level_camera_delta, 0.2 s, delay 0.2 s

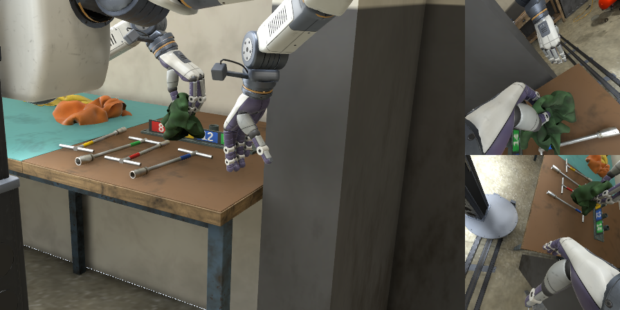R 43 337 1055, 25 92 -29, -56 39 73, 96, tips 15 -12 123, 21 106 124, 4 106 125, -13 107 122, -28 104 102. L -105 288 1291, 0 100 0, -91 0 41, 3, tips 19 -42 123, 21 -60 126, 4 -59 125, -13 -53 122, -28 -54 109. Camera 439, 1 29 96, 100 -3 0

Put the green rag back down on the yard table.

R500500500t500500500r500500500 L543500495501466500497t499482492i499516494m500505498r500501500
